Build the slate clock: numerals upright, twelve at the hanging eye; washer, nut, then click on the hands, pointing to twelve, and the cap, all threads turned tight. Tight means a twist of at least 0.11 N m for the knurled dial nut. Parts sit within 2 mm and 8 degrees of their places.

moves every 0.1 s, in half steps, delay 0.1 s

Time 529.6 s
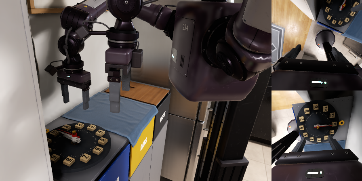C524 R452592415500600500411500545080e476500481 L496559363500600500515500599110e538477302

done
